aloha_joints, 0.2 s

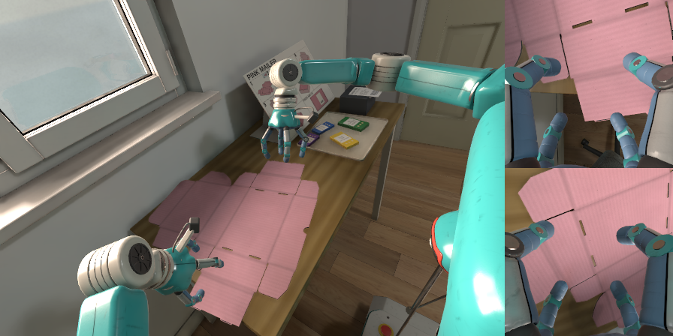R joints 87 46 -56 81 105 -88 13, 534 -110 864, -9 40 -91, 76 62 20, 81, tips 0 -51 123, 43 0 123, 0 43 123, -43 0 123. L joints 59 62 -33 98 92 -84 86, 533 257 816, 16 -42 -89, -75 -64 17, 81, tips 0 51 124, 44 0 124, 0 -44 124, -44 0 124. Torso joints 260. Base. Camera 205 341 1273, 57 -55 -61, -78 -59 -20
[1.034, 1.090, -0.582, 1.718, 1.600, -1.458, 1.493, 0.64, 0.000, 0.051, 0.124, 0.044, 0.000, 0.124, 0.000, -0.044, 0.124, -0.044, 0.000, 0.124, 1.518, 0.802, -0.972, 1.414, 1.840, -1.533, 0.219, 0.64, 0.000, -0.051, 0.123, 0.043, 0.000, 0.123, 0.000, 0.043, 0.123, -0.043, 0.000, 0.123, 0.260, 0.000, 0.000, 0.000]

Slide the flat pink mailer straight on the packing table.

[1.013, 1.021, -0.533, 1.569, 1.690, -1.426, 1.078, 0.56, 0.000, 0.042, 0.124, 0.040, 0.000, 0.124, 0.000, -0.040, 0.124, -0.040, 0.000, 0.124, 1.467, 0.759, -0.943, 1.252, 1.844, -1.438, 0.328, 0.55, 0.000, -0.042, 0.123, 0.039, 0.000, 0.123, 0.000, 0.039, 0.123, -0.039, 0.000, 0.123, 0.260, 0.000, 0.000, 0.000]
